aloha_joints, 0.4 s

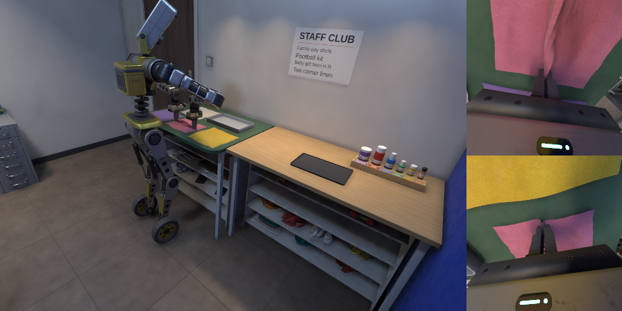R joints 59 31 -97 113 56 -80 -12, 310 -80 818, 0 0 -100, -99 -14 0, 4. L joints 52 42 -92 121 -129 82 0, 284 129 818, 0 0 -100, -99 -14 0, 3. Torso joints 472. Base. Camera -572 -1420 1451, 61 64 -47, 74 -67 6
[0.906, 0.738, -1.613, 2.118, -2.248, 1.426, 0.007, 0.03, 1.024, 0.549, -1.690, 1.971, 0.974, -1.399, -0.205, 0.04, 0.472, 0.000, 0.000, 0.000]

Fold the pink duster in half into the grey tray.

[0.991, 0.765, -1.540, 2.246, -2.128, 1.541, 0.041, 0.05, 1.109, 0.569, -1.614, 2.080, 1.086, -1.514, -0.167, 0.05, 0.473, 0.000, 0.000, 0.000]
